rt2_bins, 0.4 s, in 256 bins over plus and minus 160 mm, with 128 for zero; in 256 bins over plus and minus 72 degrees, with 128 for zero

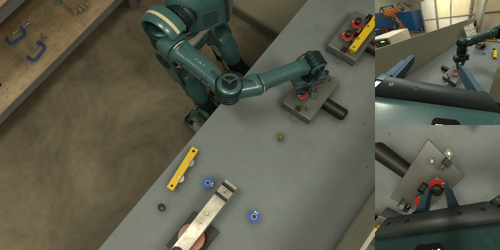R 519 -6 93, 0 -1 -100, -59 -81 1, 32. L 428 323 375, 69 -71 -16, -71 -61 -34, 110. Base. Camera 699 -694 1438, -31 22 -93, 77 63 -11

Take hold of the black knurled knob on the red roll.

0 128 128 128 129 129 216 180 128 128 128 128 128 128 0 128 128 128
